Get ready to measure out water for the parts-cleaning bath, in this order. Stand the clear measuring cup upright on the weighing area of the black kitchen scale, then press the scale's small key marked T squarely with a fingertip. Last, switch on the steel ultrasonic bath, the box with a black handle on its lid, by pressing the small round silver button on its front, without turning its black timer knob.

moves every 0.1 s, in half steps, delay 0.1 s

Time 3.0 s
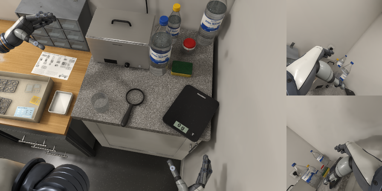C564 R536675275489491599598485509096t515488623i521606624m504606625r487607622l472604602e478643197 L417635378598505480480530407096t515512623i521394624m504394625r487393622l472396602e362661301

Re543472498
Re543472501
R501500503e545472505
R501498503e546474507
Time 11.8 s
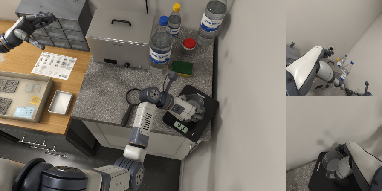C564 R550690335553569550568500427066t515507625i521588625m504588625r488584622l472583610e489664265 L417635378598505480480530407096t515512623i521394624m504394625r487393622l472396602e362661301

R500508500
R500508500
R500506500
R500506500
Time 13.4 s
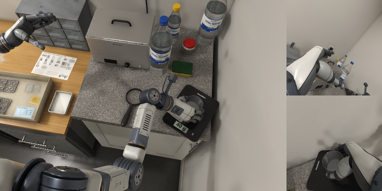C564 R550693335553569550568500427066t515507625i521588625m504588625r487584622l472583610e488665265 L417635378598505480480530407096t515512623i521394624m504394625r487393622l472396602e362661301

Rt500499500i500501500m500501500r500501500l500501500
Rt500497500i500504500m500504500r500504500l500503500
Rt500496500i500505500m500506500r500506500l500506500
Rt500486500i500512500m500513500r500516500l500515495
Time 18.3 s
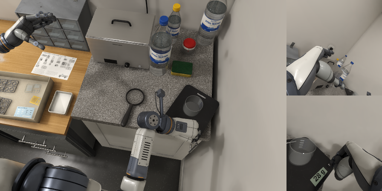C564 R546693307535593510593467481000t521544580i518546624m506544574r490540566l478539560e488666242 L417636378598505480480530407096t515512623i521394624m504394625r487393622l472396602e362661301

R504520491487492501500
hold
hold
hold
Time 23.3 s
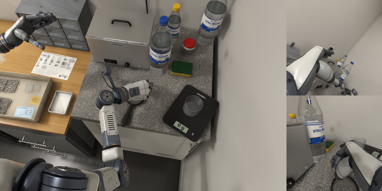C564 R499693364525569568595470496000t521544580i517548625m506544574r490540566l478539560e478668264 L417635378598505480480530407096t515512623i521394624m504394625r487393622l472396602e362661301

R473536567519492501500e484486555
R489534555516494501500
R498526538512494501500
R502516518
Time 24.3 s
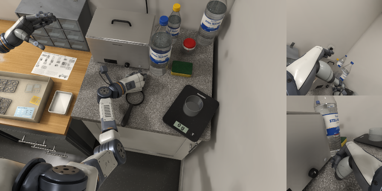C564 R494701380519559578596471498000t521544580i517548625m506544574r490540566l478539560e475664278 L417635378598505480480530407096t515512623i521394624m504394625r487393622l472396602e362661301

R499496509
R499496512
R499498512
R500498510
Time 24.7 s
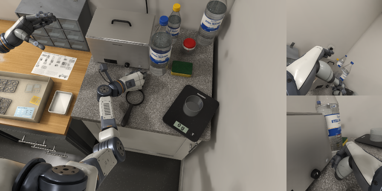C564 R494701381519559578596470498000t521544580i517548625m506544574r490540566l478539560e474664280 L417635378598505480480530407096t515512623i521394624m504394625r487393622l472396602e362661301

R500500510
R502500508
R502500508
R503500507
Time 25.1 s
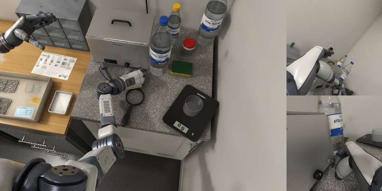C564 R494700384519559578596470499000t521544580i517548625m506544574r490540566l478539560e473663282 L417635378598505480480530407096t515512623i521394624m504394625r487393622l472396602e362661301

R502500508
R502500508
R500500500
hold
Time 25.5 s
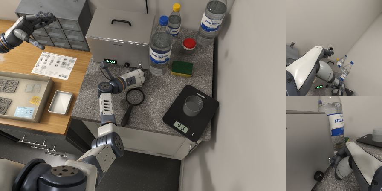C564 R494700384520559578595470498000t521544580i517547624m506544574r490540566l478539560e473662284 L417635378598505480480530407096t515512623i521394624m504394625r487393622l472396602e362661301

hold
hold
R499500502
Ri500501500
hold
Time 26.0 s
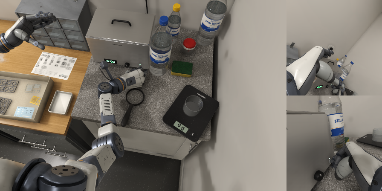C564 R494700384519559578596471498000t521544580i517547624m506544574r490540566l478539560e473662283 L417635378598505480480530407096t515512623i521394624m504394625r487393622l472396602e362661301

R496496488i500501501
R493492468i499504501
R491478450i500501500
R487460438i500499500
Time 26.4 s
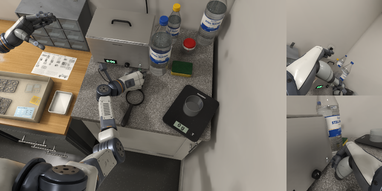C564 R493699380519559578596471498000t521544580i517548625m506544574r490540566l478539560e474664279 L417636378598505480480530407096t515512623i521394624m504394625r487393622l472396602e362661301

R487444438i500501501
R487438442i500501500
R489438446e519508452
R489440449
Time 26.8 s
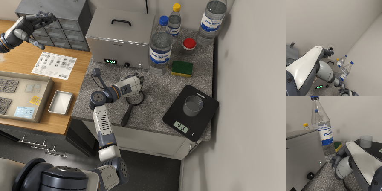C564 R490687366519559578596471498000t521544580i518546624m506544574r490540566l478539560e477668265 L417635378598505480480530407096t515512623i521394624m504394625r487393622l472396602e362661301

R490450459
R492462470i500502501
R495478482
hold
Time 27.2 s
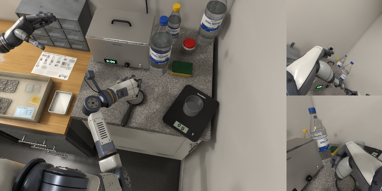C564 R489677358520559578596471498000t521544580i518546624m506544574r490540566l478539560e479669258 L417635378598505480480530407096t515512623i521394624m504394625r487393622l472396602e362661301

hold
Ri499501500
hold
hold
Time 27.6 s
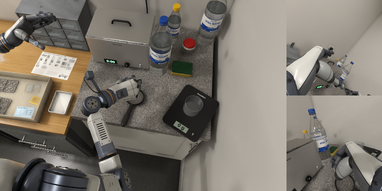C564 R489677357520559578596471498000t521544580i517546624m506544574r490540566l478539560e479669257 L417635378598505480480530407096t515512623i521394624m504394625r487393622l472396602e362661301

Rt500501500i499503501
Rt500501509i499514504m500500507r500499502
Rt497489532i498528505m499508527r500499518l500498508
Rt495462543i501542503m498534546r498515543l499504531
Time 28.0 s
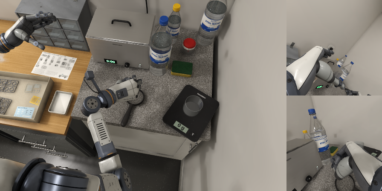C564 R489677357520559578596471498000t521545586i517554626m506543579r490540568l478538560e479669257 L417635378598505480480530407096t515512623i521394624m504394625r487393622l472396602e362661301

Rt495445530i503546497m498558540r497547551l496532547
Rt497456510i502531495m499552520r497560534l494565532
Ri504518496r500545511l496555510
Rt499493498m500511500r501523499
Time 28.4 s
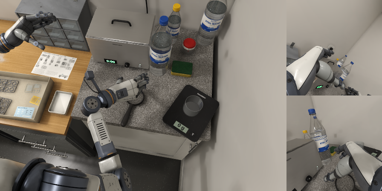C564 R489677357520559578596471498093t516492624i518599626m504600625r487590624l474585610e479669257 L417635378598505480480530407096t515512623i521394624m504394625r487393622l472396602e362661301

Rr500511498l500509496
Rl499508496
hold
Rr500501500l499504498
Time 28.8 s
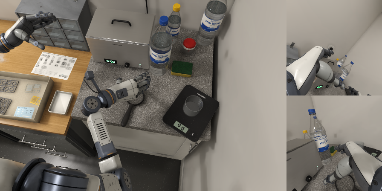C564 R489677357520559578596471498096t515488623i521605625m504607626r487606622l473602604e479669257 L417635378598505480480530407096t515512623i521394624m504394625r487393622l472396602e362661301

hold
hold
hold
hold
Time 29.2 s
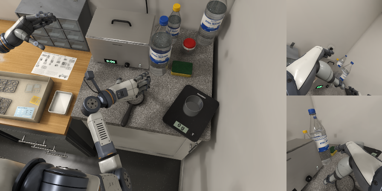C564 R489677357520559578596471498096t515488623i521605625m504607626r487607622l472604602e479669257 L417635378598505480480530407096t515512623i521394624m504394625r487393622l472396602e362661301

hold
hold
hold
hold
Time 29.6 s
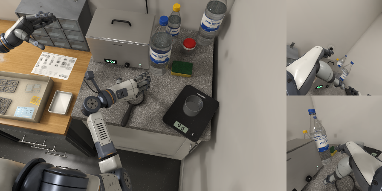C564 R489677357520559578596471498096t515488623i521605625m504607626r487607622l472604602e479669257 L417635378598505480480530407096t515512623i521394624m504394625r487393622l472396602e362661301

done
